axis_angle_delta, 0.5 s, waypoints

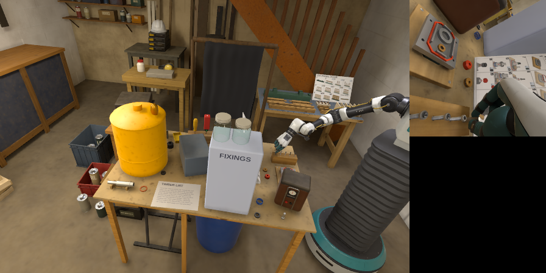R 473 -534 91, 19 -33 -93, 93 36 7, 0, tips 15 38 124, 16 55 126, 6 44 65, -9 40 58, -21 40 53. Base. Camera 1617 149 1038, -49 -65 -57, -82 57 5

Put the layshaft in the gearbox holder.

position: 0.0 0.0 3.3; thumb: 0.1 1.2 -0.4; index: 0.2 -1.2 -0.5; middle: 0.0 0.1 -0.2; ring: -0.1 0.1 -0.1; little: 0.0 0.1 -0.1
base: 0.0 0.0 0.0
